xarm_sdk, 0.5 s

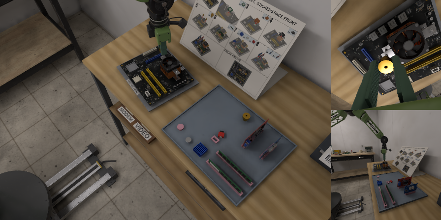R 1002 151 100, 0 0 -100, -4 -100 0, 24. Base. Camera 840 -574 850, 10 53 -84, 95 -30 -8
arm.set_servo_cartesian([1002.4, 150.5, 100.3, 180.0, 0.1, -2.4])
arm.set_gripper_position(199)
base.move(0.0, 0.0, 0.0)

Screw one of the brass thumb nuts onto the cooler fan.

arm.set_servo_cartesian([1003.0, 149.7, 89.4, 180.0, 0.1, -2.4])
arm.set_gripper_position(0)
base.move(0.1, 0.0, 0.0)
